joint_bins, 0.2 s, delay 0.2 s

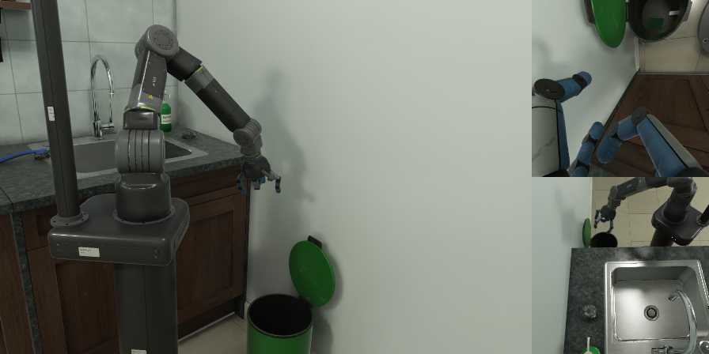R joints -13 36 -62 129 -94 -36 -15, 377 -299 791, 37 -18 -91, 16 98 -13, 109, tips 0 -63 147, -21 0 94, 0 63 146, -51 0 147. Camera -989 -356 1320, 94 3 -33, 5 -100 5

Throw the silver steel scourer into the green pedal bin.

97 127 107 119 107 119 164 186 128 128 128 128 128 128 128 128 128 128 128 128
